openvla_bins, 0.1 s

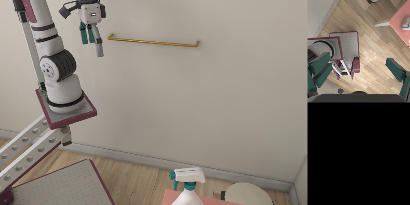R -194 -173 821, 0 83 55, 45 49 -74, 120. Camera 783, 0 -83 -55

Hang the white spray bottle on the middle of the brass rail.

135 133 121 128 147 141 255
